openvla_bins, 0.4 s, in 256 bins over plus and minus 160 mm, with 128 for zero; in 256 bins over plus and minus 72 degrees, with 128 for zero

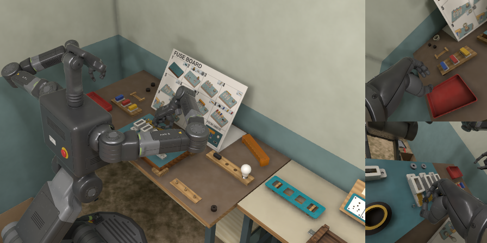R -95 33 1912, -1 79 62, -99 -8 9, 8, tips 18 31 107, 18 62 108, 6 45 64, -10 43 57, -22 42 52. L -445 -230 2067, -1 79 62, -74 41 -53, 28, tips 15 -25 124, 24 -68 125, 6 -68 126, -10 -40 66, -22 -39 59. Base. Camera 1272, 1 -79 -62

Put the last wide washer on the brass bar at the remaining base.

127 129 128 128 128 128 0 128 128 128 128 128 128 128 128 128 128 128 128 128 128 128 128 128 128 128 128 128 73 128 128 128 128 128 128 128 128 128 128 128 128 128 128 128 128 128 128
